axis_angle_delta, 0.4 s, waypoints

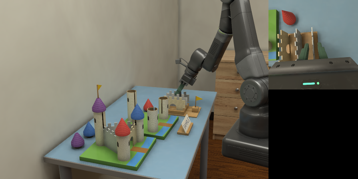R 491 -141 86, 49 10 -87, 20 -98 0, 26. Base. Camera -134 1216 566, 53 -79 -30, -84 -55 -3

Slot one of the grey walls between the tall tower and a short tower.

position: 0.2 0.1 -1.2; rotation: -0.76 -0.64 -0.13 0.5; gripper: 0.2
base: 0.0 0.0 0.0
